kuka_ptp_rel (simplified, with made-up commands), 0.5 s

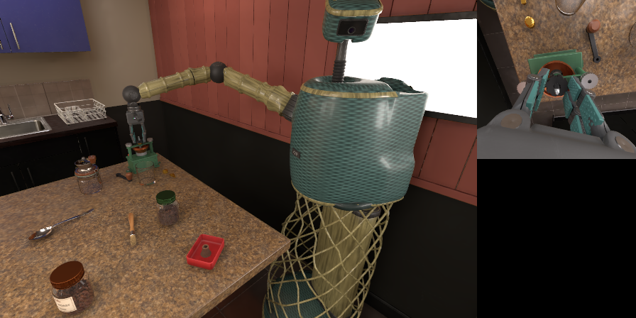R joints 121 55 47 77 111 78 -75, 826 -555 173, 1 0 -100, 100 -2 1, 38. Torso joints 806. Base. Camera 730 838 637, -29 -86 -41, -95 32 0

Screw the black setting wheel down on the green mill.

PTP_REL {A1 0.23, A2 -0.34, A3 -0.65, A4 -0.14, A5 0.36, A6 -0.22, A7 5.33}
GRIP(0.2)
